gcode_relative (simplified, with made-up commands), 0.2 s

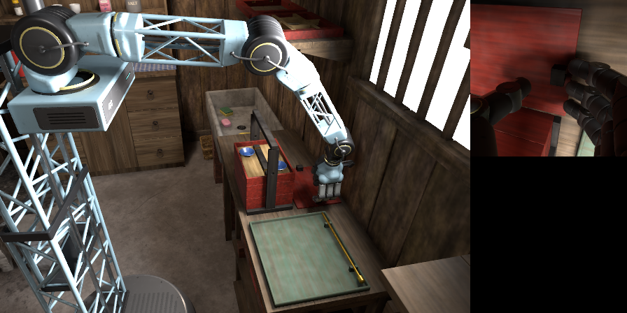R 832 189 80, -5 27 -96, 14 -95 -27, 44, tips 0 -35 176, 30 32 178, 0 33 178, -30 33 178. Base. Camera 448 -827 937, 4 83 -56, 100 -5 -1

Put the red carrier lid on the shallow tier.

G91 G1 X0.2 Y0.7 Z-18.8 A0.5 B-0.2 C-0.5 S44.3
